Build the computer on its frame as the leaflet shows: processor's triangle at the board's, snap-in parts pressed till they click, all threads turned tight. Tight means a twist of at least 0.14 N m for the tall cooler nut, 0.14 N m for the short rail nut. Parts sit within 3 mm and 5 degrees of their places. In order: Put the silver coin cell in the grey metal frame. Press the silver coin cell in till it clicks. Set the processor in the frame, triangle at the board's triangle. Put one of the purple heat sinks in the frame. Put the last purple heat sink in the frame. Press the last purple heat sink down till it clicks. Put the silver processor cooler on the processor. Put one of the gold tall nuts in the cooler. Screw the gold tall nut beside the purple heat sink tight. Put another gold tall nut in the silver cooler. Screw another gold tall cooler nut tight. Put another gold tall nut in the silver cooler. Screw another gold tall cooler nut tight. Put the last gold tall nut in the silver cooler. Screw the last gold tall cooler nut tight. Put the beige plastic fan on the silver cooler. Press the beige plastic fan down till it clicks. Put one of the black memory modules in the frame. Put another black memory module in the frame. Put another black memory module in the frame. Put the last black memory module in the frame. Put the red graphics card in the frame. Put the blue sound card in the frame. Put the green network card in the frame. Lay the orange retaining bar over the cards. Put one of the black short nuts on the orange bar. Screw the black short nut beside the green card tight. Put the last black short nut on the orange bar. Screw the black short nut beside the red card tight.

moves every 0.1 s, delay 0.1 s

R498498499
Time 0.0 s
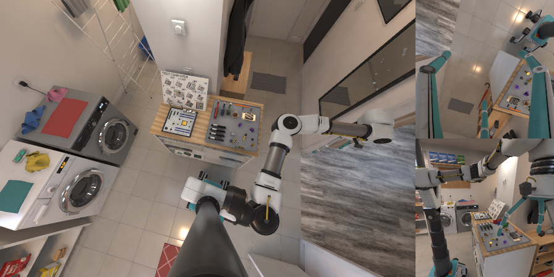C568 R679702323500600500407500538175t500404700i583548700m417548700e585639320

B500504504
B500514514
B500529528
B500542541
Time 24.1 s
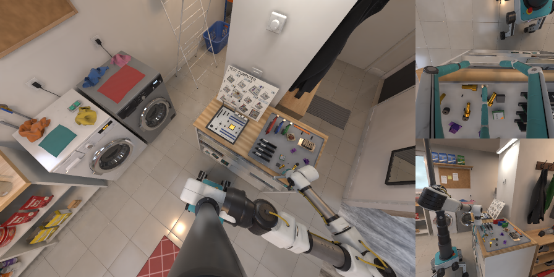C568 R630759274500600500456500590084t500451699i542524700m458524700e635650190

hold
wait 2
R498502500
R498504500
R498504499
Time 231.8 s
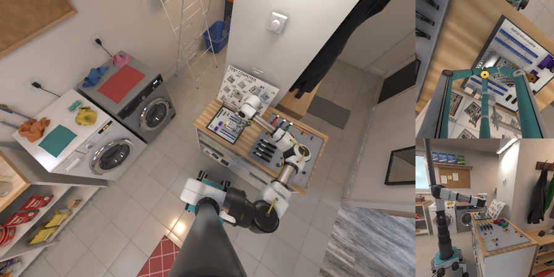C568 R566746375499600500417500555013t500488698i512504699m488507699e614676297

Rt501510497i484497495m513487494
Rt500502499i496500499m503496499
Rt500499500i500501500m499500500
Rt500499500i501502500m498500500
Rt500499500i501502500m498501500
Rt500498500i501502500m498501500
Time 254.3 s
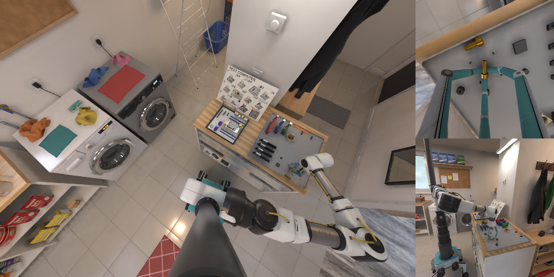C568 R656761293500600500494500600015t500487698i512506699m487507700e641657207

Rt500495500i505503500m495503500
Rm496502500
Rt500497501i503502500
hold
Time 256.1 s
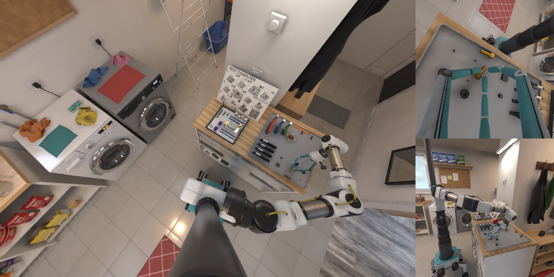C568 R654755291447578466426477563019t500484699i514508700m487507699e642666243

R498504498
R498501499500497503500
hold
hold
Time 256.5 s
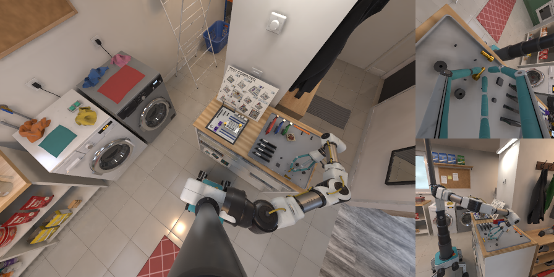C568 R654756291440571462423465554019t500484699i514508700m487507699e640670253

hold
R497504497
R496509496500499499500
R496512495
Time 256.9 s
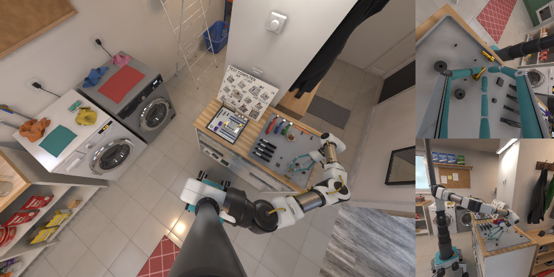C568 R654757291441571461423465553019t500484699i514508700m487507699e640670253

R497510497t500502500i498499500m501499500
R497507499t500504499i495497498m504498499
Rt500506498i492496497m507496498
R498501499m506496498
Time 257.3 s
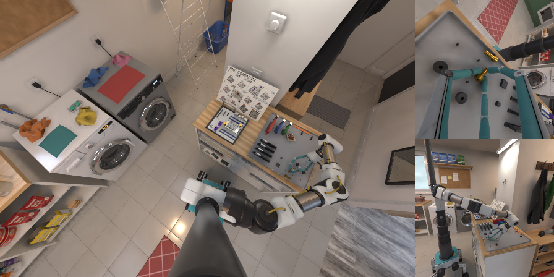C568 R653761290441571461423465553012t500487699i510506698m489506699e639672253

R498501499t500498501i503502502m498501501
Rt500497501i501500502
R498500499t500499501i501500501m501498500
Rt500502500i495497498m507495498
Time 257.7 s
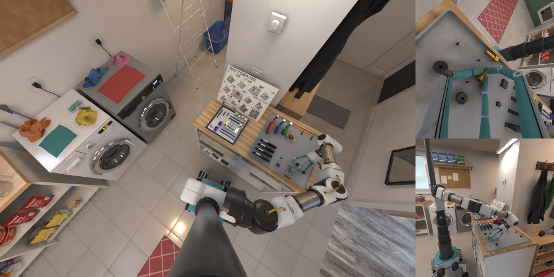C568 R654761290441571461422465553011t500488698i509505699m489507699e640673254

hold
Rt500503499i495498498
Ri497498499
Rm505494497
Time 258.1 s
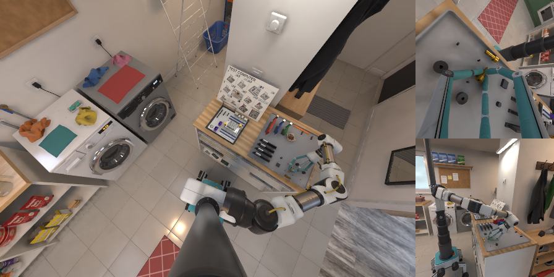C568 R654761290441571461422465553007t500489698i507504698m491507699e640673254

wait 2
R498499499t500501500i498499500m503497499
Rt500501500i500501500m500500501
R498498499t500499500
Rt500498501i500500501m501498500
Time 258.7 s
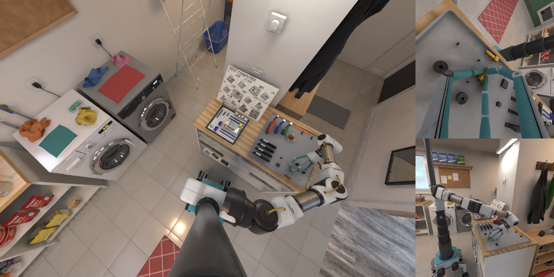C568 R654761290441571461422465553008t500489698i507504698m490507699e639673254

Rt500502500i495496499m506494497
hold
Rt500504499m506495497
hold
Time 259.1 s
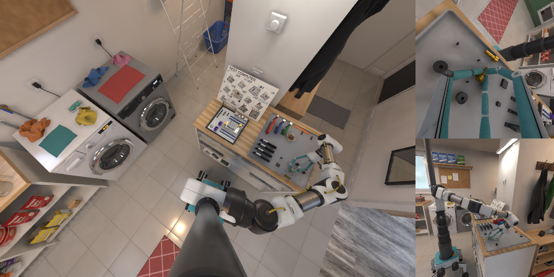C568 R654761290441571461422465553007t500488699i507503699m491507699e640673254

hold
R498498499m505495498
R498496499
R498495499
R498494499
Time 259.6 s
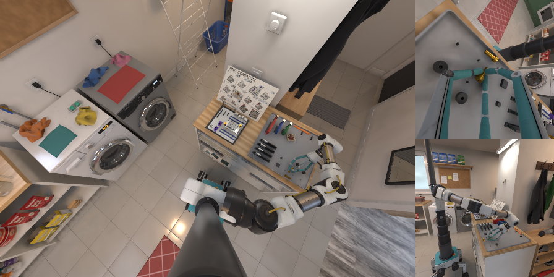C568 R654761290441571461422465553007t500488699i506503698m491506699e639673253

R498495499t500503499i499500500m504496499
hold
hold
Rm504496498
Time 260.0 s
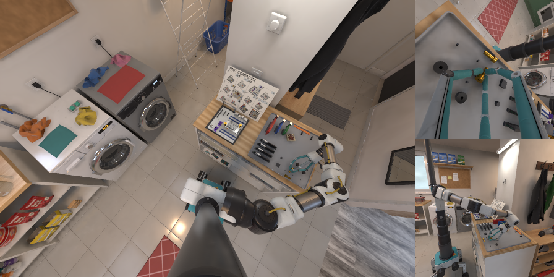C568 R654760290441571461422465553007t500488699i506503699m491507700e640672253

hold
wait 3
R497498499
hold
hold
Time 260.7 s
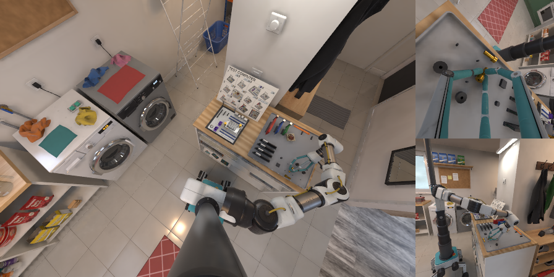C568 R653760290441571461422465553007t500488699i506503699m491506699e640672253

hold
R498493498501502498500
R498488497502505495500i499499499m503495498e506488482
R498486493505513488500e512478454
